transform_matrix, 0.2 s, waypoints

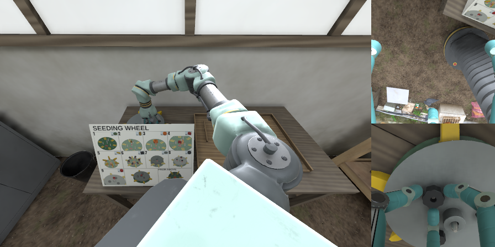R 573 -330 890, 0 0 -100, 81 58 0, 35, tips 0 -25 146, 22 12 147, -22 13 146. L 496 190 1209, 0 0 -100, 0 -100 0, 142, tips 0 82 147, 71 -41 147, -71 -41 147. Base. Head -50 46. Camera 79 -62 1445, 44 -53 -72, -77 -64 0
right matrix: -0.582 0.813 0.000 0.573 0.813 0.582 0.002 -0.330 0.001 0.001 -1.000 0.890; gripper: 0.035; thumb: 0.000 -0.025 0.146; index: 0.022 0.012 0.147; middle: -0.022 0.013 0.146
left matrix: 1.000 0.000 -0.001 0.496 0.000 -1.000 0.000 0.190 -0.001 0.000 -1.000 1.209; gripper: 0.142; thumb: 0.000 0.082 0.147; index: 0.071 -0.041 0.147; middle: -0.071 -0.041 0.147
base: 0.000 0.000 0.000
head: -0.873 0.802

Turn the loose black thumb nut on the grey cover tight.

right matrix: -0.968 0.249 -0.002 0.572 0.249 0.968 0.001 -0.330 0.003 0.001 -1.000 0.893; gripper: 0.034; thumb: 0.000 -0.023 0.146
left matrix: 1.000 0.000 0.000 0.497 0.000 -1.000 0.000 0.190 0.000 0.000 -1.000 1.209
head: -0.869 0.801
